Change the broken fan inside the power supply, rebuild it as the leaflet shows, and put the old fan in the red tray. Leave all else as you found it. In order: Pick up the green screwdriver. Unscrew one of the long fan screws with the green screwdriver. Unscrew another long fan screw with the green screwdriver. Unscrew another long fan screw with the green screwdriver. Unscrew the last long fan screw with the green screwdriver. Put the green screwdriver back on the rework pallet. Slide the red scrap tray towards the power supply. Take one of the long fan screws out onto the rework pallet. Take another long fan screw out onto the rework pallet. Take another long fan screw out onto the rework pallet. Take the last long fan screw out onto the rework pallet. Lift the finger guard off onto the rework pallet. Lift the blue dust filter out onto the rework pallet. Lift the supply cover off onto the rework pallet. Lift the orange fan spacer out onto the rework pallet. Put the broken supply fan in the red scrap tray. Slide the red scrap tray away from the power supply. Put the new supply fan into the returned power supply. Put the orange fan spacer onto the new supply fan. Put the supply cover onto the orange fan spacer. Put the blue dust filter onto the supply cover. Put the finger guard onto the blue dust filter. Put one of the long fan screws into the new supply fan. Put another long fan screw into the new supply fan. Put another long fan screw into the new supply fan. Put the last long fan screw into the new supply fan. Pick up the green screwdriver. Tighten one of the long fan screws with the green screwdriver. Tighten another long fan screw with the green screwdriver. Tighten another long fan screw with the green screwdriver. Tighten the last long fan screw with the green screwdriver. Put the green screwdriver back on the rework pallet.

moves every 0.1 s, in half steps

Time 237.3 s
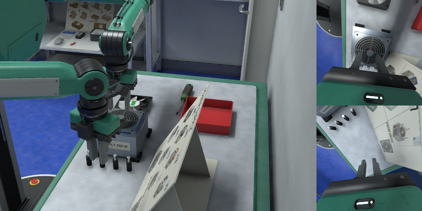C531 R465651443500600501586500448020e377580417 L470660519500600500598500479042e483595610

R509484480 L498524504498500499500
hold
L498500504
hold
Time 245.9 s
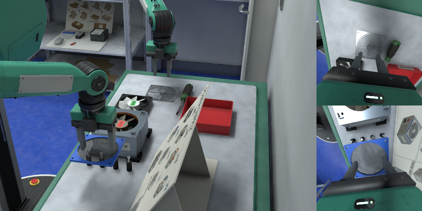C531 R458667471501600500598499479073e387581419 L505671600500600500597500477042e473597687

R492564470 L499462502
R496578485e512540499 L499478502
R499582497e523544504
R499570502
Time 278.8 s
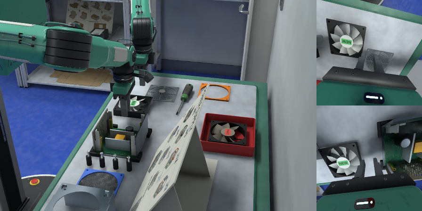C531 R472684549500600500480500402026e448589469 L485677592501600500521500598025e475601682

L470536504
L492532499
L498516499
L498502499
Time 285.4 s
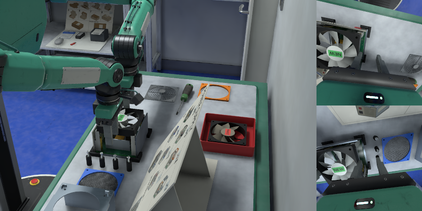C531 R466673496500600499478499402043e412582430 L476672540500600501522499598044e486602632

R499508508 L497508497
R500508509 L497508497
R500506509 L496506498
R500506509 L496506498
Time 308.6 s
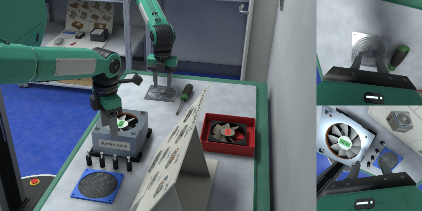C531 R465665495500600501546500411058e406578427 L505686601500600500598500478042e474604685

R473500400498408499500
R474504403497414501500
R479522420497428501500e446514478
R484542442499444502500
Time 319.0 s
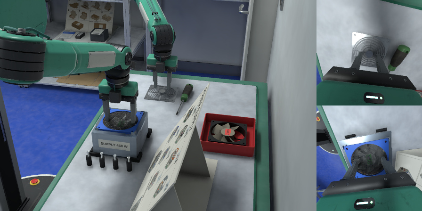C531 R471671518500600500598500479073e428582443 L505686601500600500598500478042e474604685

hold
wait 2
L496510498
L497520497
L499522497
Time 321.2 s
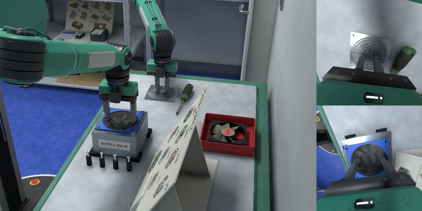C531 R471671518500600500598500479073e428582443 L505691600500600500598500478024e474607683

R497500501500500500490 L498470499
R497500501500500500490 L497444497
R498498499500500500490 L489434480
R498494499500500500495 L480440458e517476472
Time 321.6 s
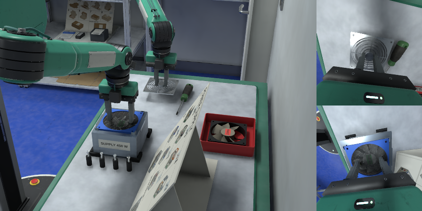C531 R471671518500600500598500479058e428582443 L504680597500600500598500478024e474603684

R499474497 L471450432e527480451
R497454492 L463466413e532488433
R496456461 L460472405e534494421
R494466427 L461472406e530498419
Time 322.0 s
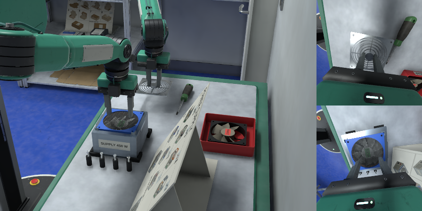C531 R471663512500600500598500479058e424578440 L496673578500600500598500478024e480600671

R491474408 L460472405e526498418
R492478402 L459474407e523496416
R494480401 L461474408e519494414
R493480403 L462474408e515492408
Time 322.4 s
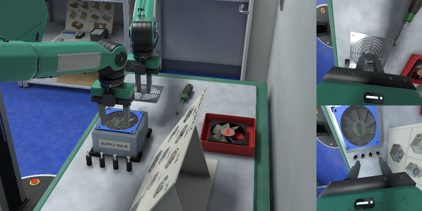C531 R469659491500600501598500479058e408578429 L488667557500600500598500478024e485598652

R493478405 L462472408
R493480403 L460472409
R495478404 L461472408
R493478405e447502481 L462474408e496490406
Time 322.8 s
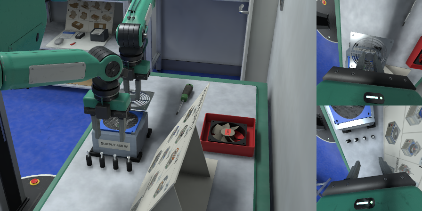C531 R468654469500600501598500479058e392580421 L479662536500600501598500478024e487597632

R493478405 L462474410e492486406
R494478405 L463476413
R494478407 L470500431
R495480414 L479526455
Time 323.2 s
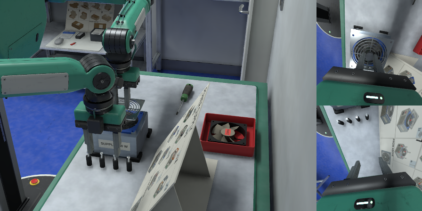C531 R467650447500600501598500479058e381581417 L472660519500600501598500478024e484595613

R496482432 L489540482
R497486453 L496540498
R497492477 L500524504
R498496495
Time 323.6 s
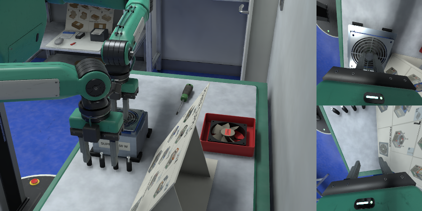C531 R466648438500600501598500479058e376582416 L471667517500600500598500478024e483600610

hold
hold
hold
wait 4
R499496506 L498498505
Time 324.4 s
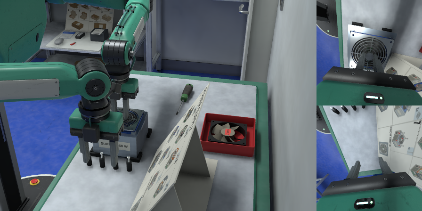C531 R466648438500600500598500479058e376582416 L471667517500600500598500478024e483600610

hold
hold
hold
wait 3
L497502503
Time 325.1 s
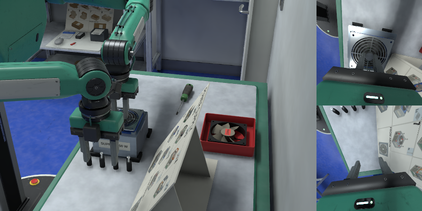C531 R466648439500600500598500479058e377582416 L471667518500600500598500478024e483600610

L497504503
L498504504
L499502502
L499502502
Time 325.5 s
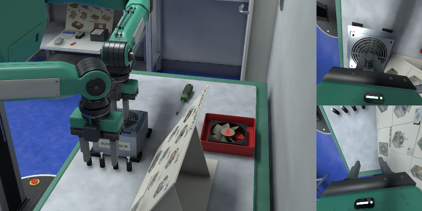C531 R466648439500600500598500479058e377582416 L471668518500600500598500478024e483601610

L498502504
L498502504
R498498504 L498504504
hold
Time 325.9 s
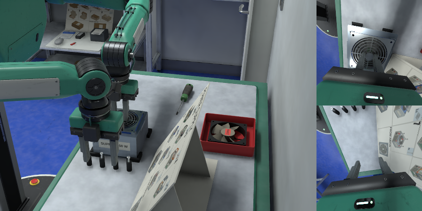C531 R466648439500600500598500479058e377582416 L471669518500600500598500478024e483601610

L499498502
L499496502
hold
hold
hold
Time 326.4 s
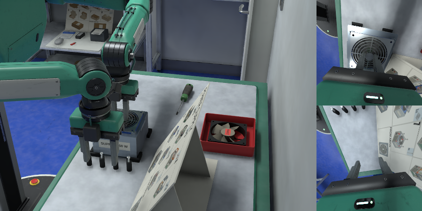C531 R466648439500600500598500479058e377582416 L471669518500600500598500478024e483601610

hold
R495506522500506500496 L498498504498500499518
R490516546500510500489
R487526569500514500500 L498498504500500500500
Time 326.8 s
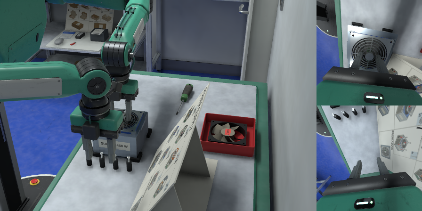C531 R466650443500600500597500475047e377582416 L471669518500600500598500478042e483601610

R485532581500518500493 L499494502
R484534585500520500500 L499474502
R483534587500522500493e537496510 L500454509
R483536591500522500500 L511454538
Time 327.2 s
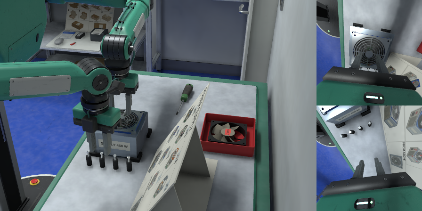C531 R462659464500600500591500459033e383583418 L472662519500600500597500478042e484599611

R484534589501520498493 L525468571
R484534589503520499500 L532478589e513486583
R483536587502520501494 L534480594e511484588
R483538580500518500500 L534482594e505486590
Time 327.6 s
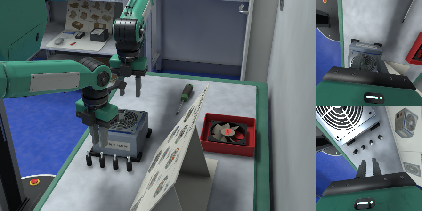C531 R459668482500600500584500445020e394583421 L479657538500600499597500478042e487595629

R486540566500516500500 L534484594
R492540538 L532482594
R496538514 L532480594
R498522504 L533482592
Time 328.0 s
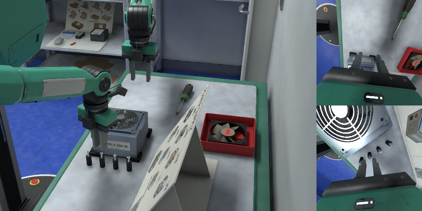C531 R458676489499600500581501441020e401587424 L487654559500600499597500478042e486593650

L534484594e482490588
R499498502 L534484594e478486582
L534484594
L533484592
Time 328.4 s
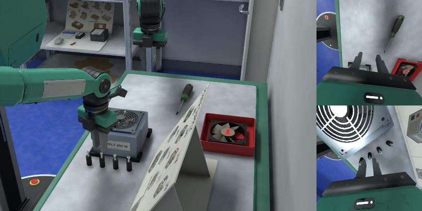C531 R458677489500600500581501441020e401588424 L495651579500600500597500478042e481591670

L530482584
L522486567
L517490549
L508494526
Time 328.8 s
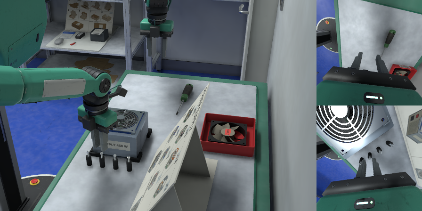C531 R458677489500600500581501441020e401588424 L501648593500600500598500478042e475591682

L501498507
hold
hold
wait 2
R498498499
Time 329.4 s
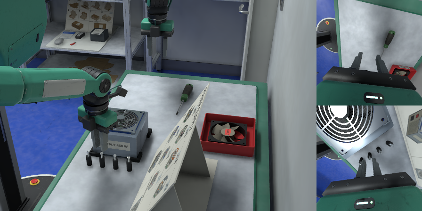C531 R458677489500600500581501441020e401588424 L501648593500600500598500478042e475591683

L498498499
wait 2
R497498501
hold
R497504501
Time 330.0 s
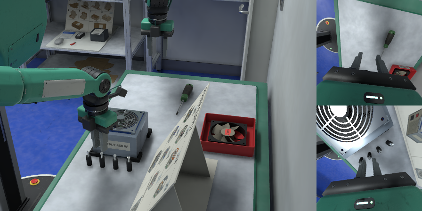C531 R458677489500600500581501441020e401588424 L501648592500600500598500478042e475591683

R498516499
R498524499e511508505
R499524502e515504507
R499516502 L497500501
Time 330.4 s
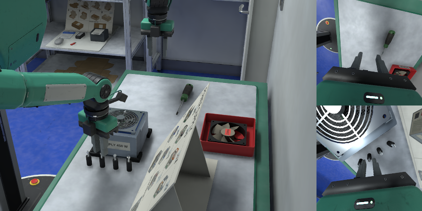C531 R458681489499600500581501441020e403589424 L501648592500600500598500478042e475591683

hold
hold
R497498501500500500480
hold
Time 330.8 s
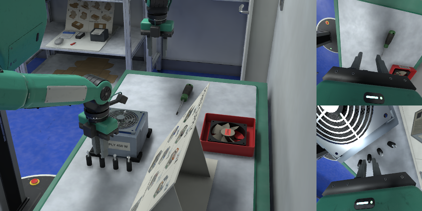C531 R458682489499600500581501441008e403589424 L501648592500600500598500478042e475591683

hold
hold
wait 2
R498472499
R498446499
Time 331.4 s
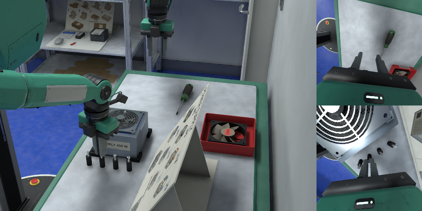C531 R458680489499600500581501441008e402588424 L501648592500600500598500478042e475591683

R497426501
R497416503
R498412505500490500500e487464499
R500418511500478500500e498464505
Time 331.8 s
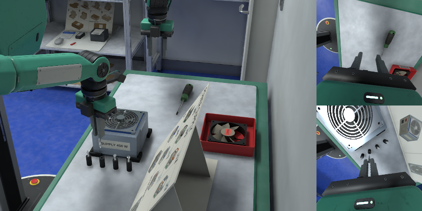C531 R458663489500600501582500443008e398582423 L501648592500600500598500478042e475591683

R499440526498452499500e513474510
R500468539498426499500e531484518
R503484547500410500500e540490523
R503494552499402502500e545496522
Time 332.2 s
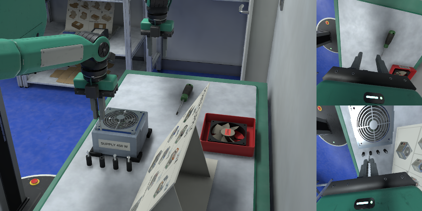C531 R458654497500600500600500490008e402577426 L501648592500600500598500478042e475591683

R500496553500398500500e544498524
R500496553500400500500e542496523
R500496553500400500500e546498530
R500496553500400500500e544500529
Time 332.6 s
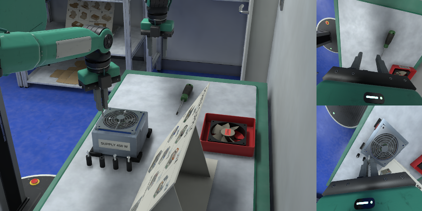C531 R459653507500600500584500555008e412576431 L501648592500600500598500478042e475591683

R500498553500398500500e542502528
R501498551500398500500e541502530
R501496551501398498500e542502534
R500496553501398498500e540500533
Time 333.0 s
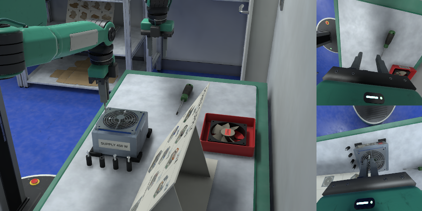C531 R460653520500600500511500599008e421576438 L501648593500600500598500478042e475591683

R500496553500398500500
R501496551500398500500
R500500548500404500500
R499506541499418497500e533504535
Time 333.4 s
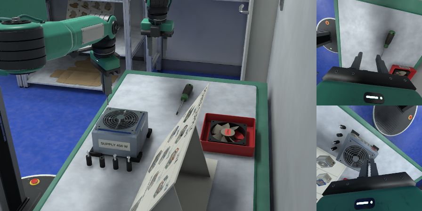C531 R460653531499600500439499579008e430577446 L501648593500600500598500478042e475591683

R499522526499450497500
R499532508500482500500
R498524499
hold
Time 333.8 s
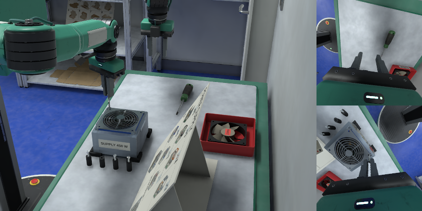C531 R461658534500600500422500563008e433580449 L501648593500600500598500478042e475591683

hold
R496498500
hold
hold
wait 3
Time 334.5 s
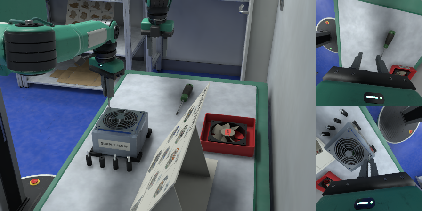C531 R461658534500600500423500563008e433580449 L501648593500600500598500478042e475591683

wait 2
R499500497
R500500496
R500500496
R499502497
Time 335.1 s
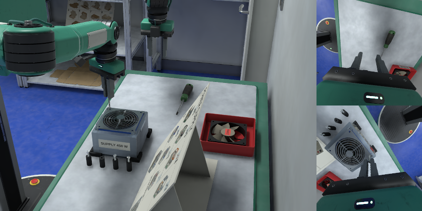C531 R461658533500600500423500563008e433580448 L501648593500600500598500478042e475591683

R498504499
R498504499
R498504499
R498504499
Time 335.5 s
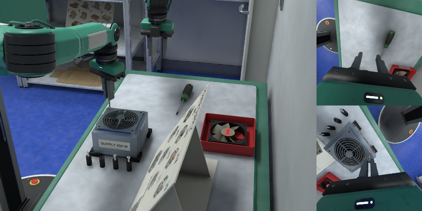C531 R461660533500600500423500563008e433581448 L501648593500600500598500478042e475591683

R498498499
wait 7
R498496499
hold
hold
R497500501
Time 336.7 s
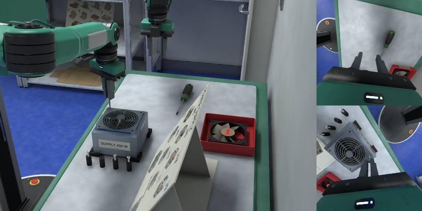C531 R461659533500600500423500563008e433581448 L501648593500600500598500478042e475591683

R497502501
R498504499
R498504499
R498504499
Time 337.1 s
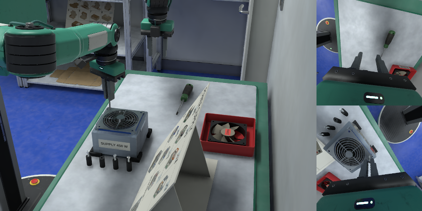C531 R461660533500600500423500563008e433581448 L501648593500600500598500478042e475591683

R498504499
R497504501
R497506501
R498510499
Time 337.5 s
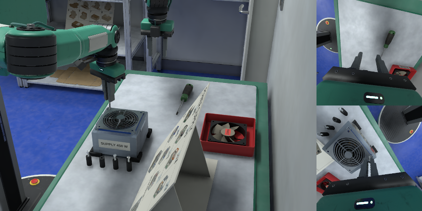C531 R461662533500600500423500563008e433582448 L501648593500600500598500478042e475591683

R498510499
R498510499
R497510501
R498510499
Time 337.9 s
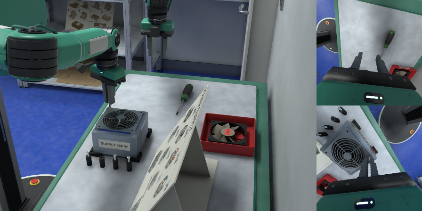C531 R461664533500600500423500563008e434584449 L501648593500600500598500478042e475591683

R498508499
R498510499
R498510499
R498510499
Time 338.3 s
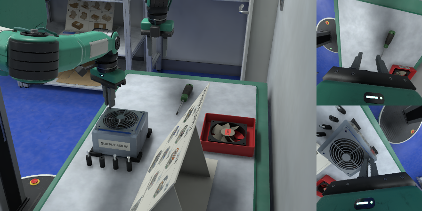C531 R461667533500600500423500563008e434585449 L501648593500600500598500478042e475591683

R498510499
R498510499
R498508499
R498508499
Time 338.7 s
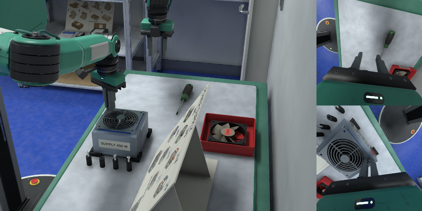C531 R461669533500600500423500563008e434586449 L501648593500600500598500478042e475591683

R498510499
hold
R498498499
hold
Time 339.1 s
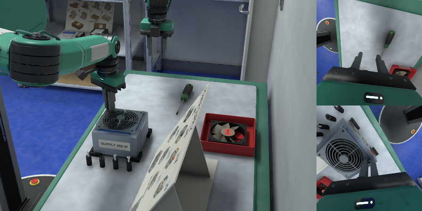C531 R461670534500600500423500563008e434587449 L501648593500600500598500478042e475591683

hold
hold
hold
hold
R501500498501544498500
